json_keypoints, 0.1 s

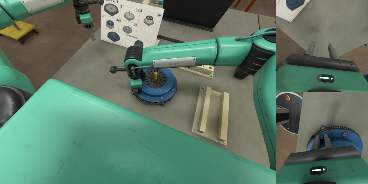R 386 161 886, 0 0 -100, 86 52 0, 17. L 552 495 989, -1 -1 -100, -73 -68 1, 46. Base. Camera 115 29 1402, 44 19 -88, 40 -92 0
{"right": {"points": [386.6, 160.0, 1006.1, 370.6, 151.1, 886.0, 402.1, 170.1, 886.1]}, "left": {"points": [553.3, 495.6, 1109.2, 527.7, 472.2, 989.7, 576.2, 516.9, 988.7]}, "base": [0.0, 0.0, 0.000]}

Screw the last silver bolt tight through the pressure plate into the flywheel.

{"right": {"points": [385.8, 160.7, 1009.2, 369.3, 152.1, 889.2, 401.0, 171.1, 889.1]}, "left": {"points": [553.5, 495.6, 1109.1, 527.9, 472.4, 989.5, 576.3, 517.1, 988.6]}, "base": [0.2, -0.2, 0.000]}
